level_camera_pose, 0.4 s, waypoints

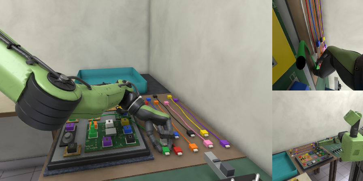R 82 346 473, 20 69 -69, 95 2 30, 5, tips 15 33 124, 15 63 125, 7 44 71, -10 40 62. Base. Camera 359, 0 32 95, 100 1 0
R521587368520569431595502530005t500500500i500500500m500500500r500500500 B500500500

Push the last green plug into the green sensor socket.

R519584369523569431594501533000t501517495i503481494m500500496r500501496
